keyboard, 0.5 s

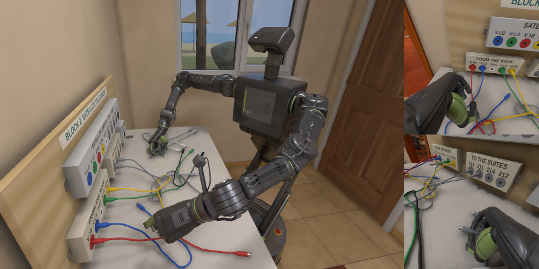R -195 574 893, 31 87 -39, -80 1 -60, 0, tips 18 36 105, 20 57 107, 7 44 65, -10 40 58, -21 40 53. L -94 458 392, -34 77 54, 85 0 53, 10, tips 17 -29 106, 17 -65 107, 6 -43 74, -10 -40 66, -21 -39 60. Base. Camera 574, 1 45 89, 100 -3 0

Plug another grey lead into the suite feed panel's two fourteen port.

R> a6 r53 s7 i1 e23 l2 thumb 0 -7 5 index -1 5 5 middle 0 1 -1 ring 0 2 -2 little 0 1 -1 L> x1
